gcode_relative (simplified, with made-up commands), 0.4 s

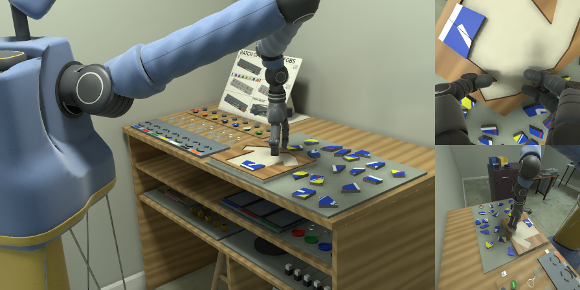R 556 -567 916, 0 1 -100, 99 15 1, 51, tips 0 -38 161, 15 36 163, -15 36 163. Base. Camera -1140 -1144 1579, 85 40 -33, 41 -91 -7

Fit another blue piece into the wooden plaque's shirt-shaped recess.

G91 G1 X70.2 Y-65.6 Z-1.9 A0.1 B-0.8 C28.3 S52.0
